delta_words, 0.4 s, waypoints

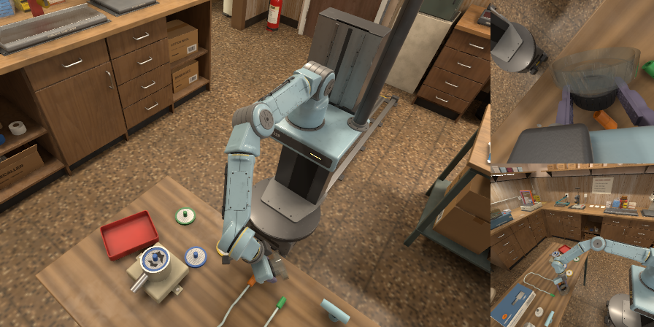R 143 877 438, 52 84 14, 27 -1 -96, 54. Base. Camera 1706, 7 72 69, 100 -9 0

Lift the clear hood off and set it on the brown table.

R right 1 near 1 tipaway 0 close 10 B500500500
